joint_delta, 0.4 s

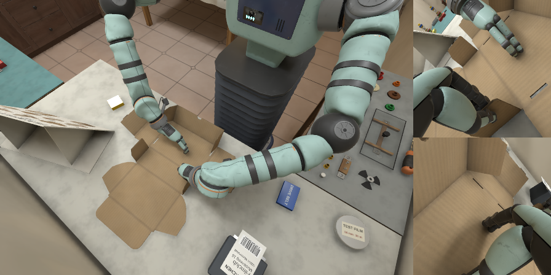R joints 88 38 -127 83 2 20 64, 450 -97 12, 1 2 -100, 6 100 2, 81, tips 14 -11 103, 17 89 104, 4 88 103. L joints 64 29 -67 61 116 -60 -41, 539 45 59, 2 0 -100, -9 100 0, 0, tips 13 -32 104, 18 -41 105, 5 -42 104. Torso joints 305. Base. Camera 660 217 684, -39 -31 -87, -59 80 -2

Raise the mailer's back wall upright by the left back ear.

R500479485483501497511500t499500500i500501499m500503501 L502504497511496501511500t504469482i497523486m499511493 B500500500
